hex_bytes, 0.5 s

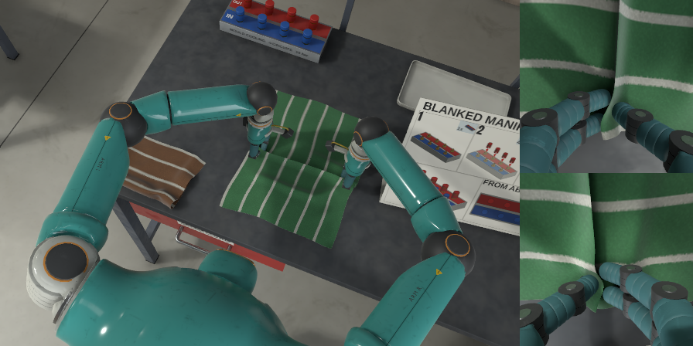R 279 1101 519, 1 100 3, 34 -3 94, 2, tips 0 -15 146, 12 2 147, -12 4 147. L 45 1101 599, 2 100 2, -34 2 -94, 2, tips 0 13 146, 12 -5 147, -12 -6 147. Base. Camera 1119, 4 90 43, 100 -4 0

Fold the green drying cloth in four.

800800800800800800FFF8009587298006EF75E8006F97598008008007EF80E7FDFFF8006A1743800904777800900770800800800
